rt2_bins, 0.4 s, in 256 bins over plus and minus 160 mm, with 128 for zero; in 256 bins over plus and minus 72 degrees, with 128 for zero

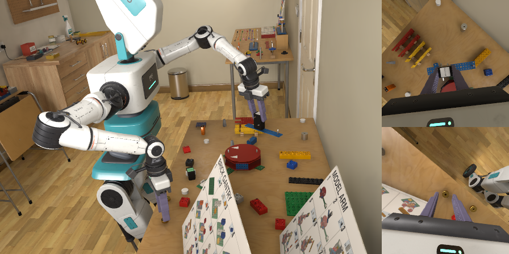R 250 -397 841, 0 0 -100, -51 86 0, 44. L 573 139 951, 16 20 -97, 78 -62 0, 39. Base. Camera 588 -1322 1607, -20 88 -42, 98 17 -10

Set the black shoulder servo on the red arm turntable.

0 128 128 128 128 128 128 168 87 52 127 128 128 171 196 128 128 128
